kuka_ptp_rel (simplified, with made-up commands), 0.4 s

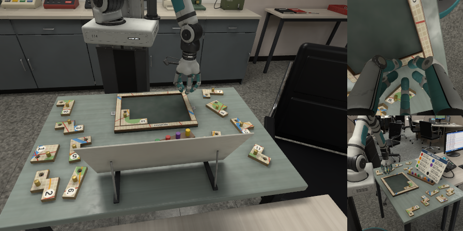R joints -59 34 118 0 28 -59, 296 392 74, 0 0 -100, -46 89 0, 30, tips 0 -23 146, 22 -7 147, 13 19 147, -14 19 146, -22 -7 147. Torso joints 725. Base. Camera 1134 364 568, -79 -2 -62, -6 100 4

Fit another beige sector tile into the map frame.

PTP_REL {A1 -10.71, A2 5.14, A3 -10.29, A4 -0.82, A5 5.20, A6 0.93}
